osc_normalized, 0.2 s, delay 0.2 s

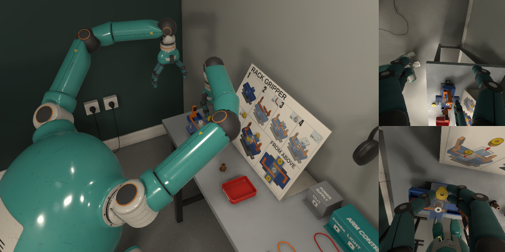R 604 -42 87, -1 1 -100, -9 -100 -1, 20, tips 0 -20 146, 12 17 146, -12 17 146. L 599 196 152, 0 0 -100, 95 -32 0, 123, tips 0 71 146, 12 -70 146, -12 -70 146. Base. Camera -137 -699 946, 51 53 -68, 72 -69 0

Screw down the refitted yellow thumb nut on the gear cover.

[-0.006, -0.001, 0.000, 0.005, -0.004, 0.651, 0.59, 0.000, 0.000, 0.000, 0.000, 0.000, 0.000, 0.000, 0.006, 0.000, 0.000, 0.000, 0.000, 0.000, 0.000, 0.000, -0.95, 0.000, 0.000, 0.000, 0.000, 0.000, 0.000, 0.000, 0.000, 0.000, 0.000, 0.000, 0.000]
